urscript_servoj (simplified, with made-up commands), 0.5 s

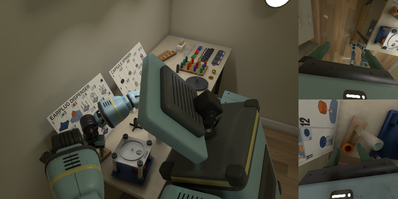R joints 122 -1 -118 53 -68 72 112, 606 -13 61, -1 0 -100, -89 -46 1, 52. L joints 12 135 35 113 135 -85 41, 398 291 356, 0 -1 -100, 0 -100 1, 110. Torso joints 408. Base. Camera 41 583 1048, 33 -70 -63, -91 -43 1
right: servoj([2.1268, -0.0192, -2.0537, 0.9326, -1.1886, 1.2558, 1.9531])
right: rq_move(134)
left: servoj([0.2010, 2.3477, 0.6168, 1.9681, 2.3505, -1.4761, 0.7115])
left: rq_move(0)
set_torso([0.408])
set_base([0.000, 0.000, 0.0000])

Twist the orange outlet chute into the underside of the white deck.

right: servoj([2.1297, -0.0222, -2.0584, 0.9372, -1.1933, 1.2551, 1.9611])
right: rq_move(199)
set_base([0.000, 0.000, -0.0003])
